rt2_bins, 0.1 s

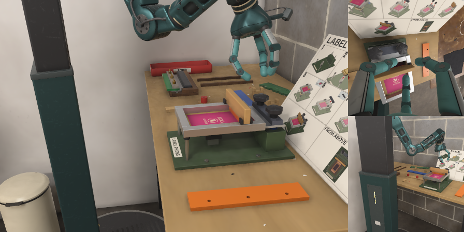R 358 -376 206, 6 -37 -93, -76 -62 20, 47, tips 0 -31 152, 27 16 152, -28 16 153. Base. Camera -85 -1005 412, 30 87 -39, 94 -34 -4

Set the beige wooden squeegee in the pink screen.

0 127 132 136 129 122 124 175 128 128 128 128 128 128 128 128 128 128 128 128
